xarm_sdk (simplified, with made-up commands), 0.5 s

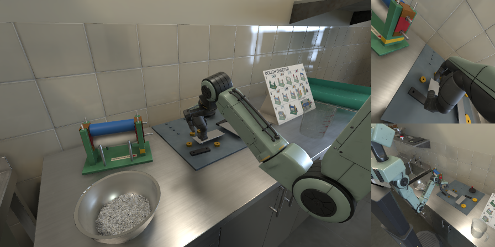R 555 -141 85, -4 -13 -99, 89 -46 2, 20, tips 22 29 129, 23 83 130, 8 52 89, -13 48 80. Base. Camera 209 378 448, 55 -71 -45, -79 -61 -2
arm.set_servo_cartesian([554.5, -141.4, 84.9, 178.6, 7.8, 62.3])
arm.set_gripper_position(144)
arm.move_thumb(22.4, 29.2, 128.8)
arm.move_index(22.7, 83.2, 130.3)
arm.move_middle(7.6, 52.4, 89.5)
arm.move_ring(-13.4, 48.5, 80.3)
base.move(0.0, 0.0, 0.0)

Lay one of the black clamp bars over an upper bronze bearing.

arm.set_servo_cartesian([535.9, -142.7, 37.0, 178.2, 7.7, 60.6])
arm.set_gripper_position(147)
arm.move_thumb(22.3, 29.1, 128.8)
arm.move_index(22.0, 83.4, 130.8)
arm.move_middle(7.4, 52.5, 89.4)
arm.move_ring(-13.4, 49.2, 79.9)
